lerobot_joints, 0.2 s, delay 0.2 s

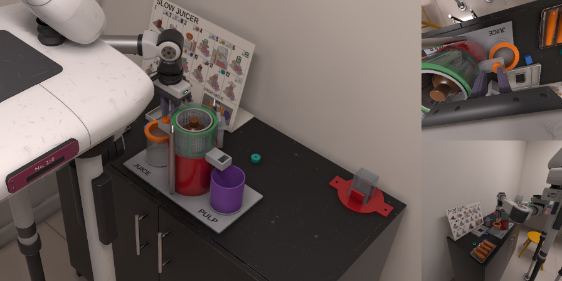R joints -83 95 79 134 79 94 128, 568 90 197, 0 0 -100, 0 100 0, 23. Torso joints 670. Base. Camera -379 -844 1267, 58 48 -66, 67 -74 5
{"j1.pos": -82.9, "j2.pos": 95.3, "j3.pos": 79.4, "j4.pos": 134.0, "j5.pos": 79.0, "j6.pos": 94.0, "j7.pos": 128.0, "grip.pos": 21, "t1.pos": 669.9, "forward.pos": 0.0, "left.pos": 0.0, "turn_left.pos": 0.0}

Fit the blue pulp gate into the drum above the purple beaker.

{"j1.pos": -83.2, "j2.pos": 95.7, "j3.pos": 78.1, "j4.pos": 133.6, "j5.pos": 77.8, "j6.pos": 94.5, "j7.pos": 128.4, "grip.pos": 21, "t1.pos": 670.6, "forward.pos": 0.0, "left.pos": 0.0, "turn_left.pos": 0.0}
